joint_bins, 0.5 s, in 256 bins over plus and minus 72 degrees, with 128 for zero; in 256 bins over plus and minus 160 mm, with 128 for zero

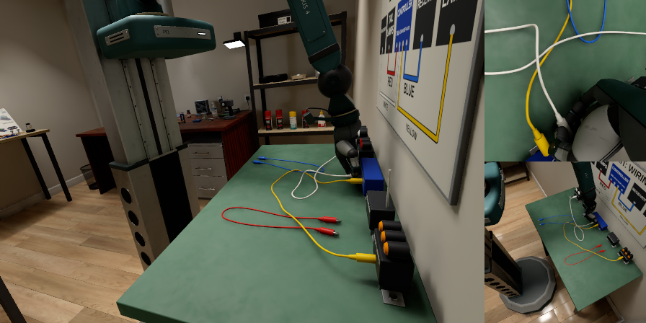R joints -12 82 79 4 -111, 604 78 29, 52 -46 -72, -27 70 -65, 0, tips 21 38 105, 18 59 108, 6 46 62. Torso joints 936. Base. Camera 716 -506 298, -58 75 -33, 81 57 -12

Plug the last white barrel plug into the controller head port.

128 127 138 109 117 0 128 128 128 128 128 128 128 128 128 128 128 128 128
